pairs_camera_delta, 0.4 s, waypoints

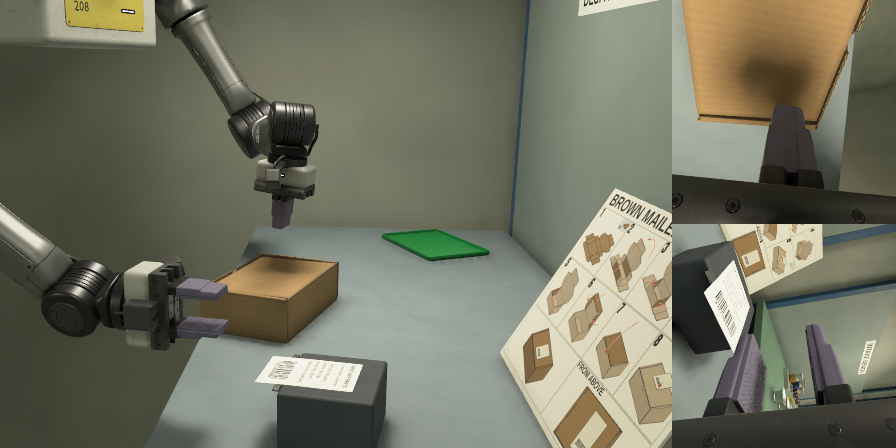R -147 103 848, 98 6 -18, 2 -98 -22, 35. L -98 -7 1262, -12 96 25, -94 -19 30, 0. Base. Camera 1253, 2 -98 -22

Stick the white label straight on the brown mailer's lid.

R: position x=+27 y=+64 z=+7 rotation rx=+0.1 ry=+0.1 rz=+0.0 grip=-13 | L: position x=+0 y=+0 z=+0 | base forward=+0 left=+0 turn_left=+0.0
